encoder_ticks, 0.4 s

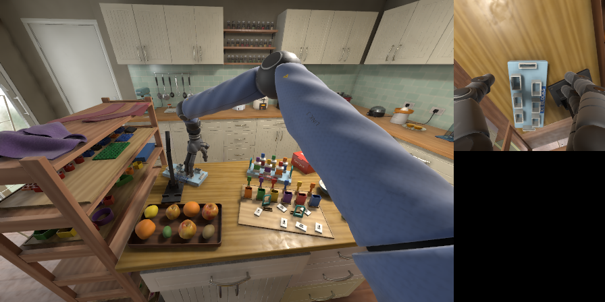R joints 114 -1 -129 71 -60 35 15, 901 95 117, -1 -1 -100, -85 53 0, 136, tips 0 -80 177, 15 79 179, -15 79 179. Torso joints 700. Base. Head -5 30. Camera 150 -9 641, 86 -8 -50, -9 -100 0
3349,2036,586,2857,1360,2448,2216,136,0,-80,177,15,79,179,-15,79,179,700,0,0,2048,1989,2384

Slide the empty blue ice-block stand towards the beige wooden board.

3323,2034,580,2852,1378,2424,2174,137,0,-81,177,15,79,178,-15,79,178,699,0,0,2048,1991,2384
